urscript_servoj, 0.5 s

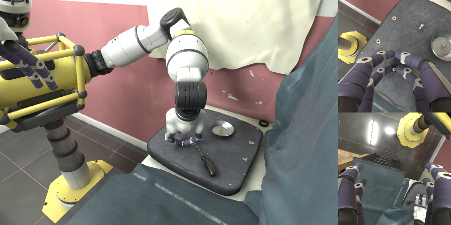R joints 119 20 -67 99 123 -115 -34, 479 -83 398, 0 0 -100, -58 81 0, 202, tips 29 -117 235, 29 116 235, -29 116 235, -29 -116 235. L joints 125 31 -129 86 -60 101 91, 671 420 99, -34 29 -89, 64 76 0, 0, tips 29 11 235, 29 -12 235, -29 -19 235, -29 16 235. Torso joints 403. Camera 1106 -32 672, -62 53 -58, 65 76 0
servoj([2.0700, 0.3545, -1.1681, 1.7192, 2.1501, -2.0105, -0.6009]) # right
rq_move(0) # right
set_thumb([0.029, -0.117, 0.235]) # right
set_index([0.029, 0.116, 0.235]) # right
set_middle([-0.029, 0.116, 0.235]) # right
set_ring([-0.029, -0.116, 0.235]) # right
servoj([2.1751, 0.5486, -2.2432, 1.4979, -1.0406, 1.7679, 1.5803]) # left
rq_move(255) # left
set_thumb([0.029, 0.011, 0.235]) # left
set_index([0.029, -0.012, 0.235]) # left
set_middle([-0.029, -0.019, 0.235]) # left
set_ring([-0.029, 0.016, 0.235]) # left
set_torso([0.403])

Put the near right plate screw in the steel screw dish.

servoj([2.1782, 0.5484, -2.2418, 1.4957, -1.0392, 1.7734, 1.5793]) # left
set_thumb([0.029, 0.011, 0.234]) # left
set_index([0.029, -0.009, 0.233]) # left
set_middle([-0.029, -0.013, 0.233]) # left
set_ring([-0.029, 0.011, 0.233]) # left
